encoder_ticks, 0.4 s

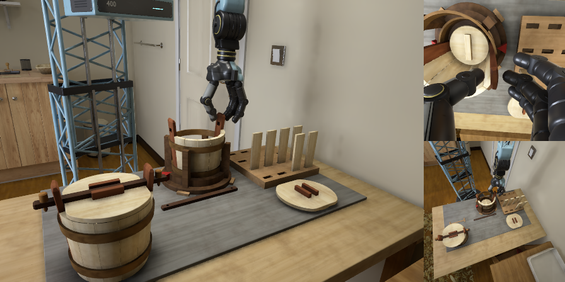R joints -19 56 -9 121 42 7 -95, 552 82 222, -2 -6 -100, 38 92 -6, 28, tips 0 -28 175, 30 37 178, 0 24 177, -30 36 178. Torso joints 865. Base. Camera 1130 -682 471, -59 73 -34, 77 63 3
1831,2680,1947,3429,2521,2125,964,28,0,-28,175,30,37,178,0,24,177,-30,36,178,865,0,0,2048

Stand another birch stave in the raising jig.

1826,2672,1942,3433,2520,2130,967,30,0,-27,176,30,37,179,0,26,177,-30,37,178,865,0,0,2048
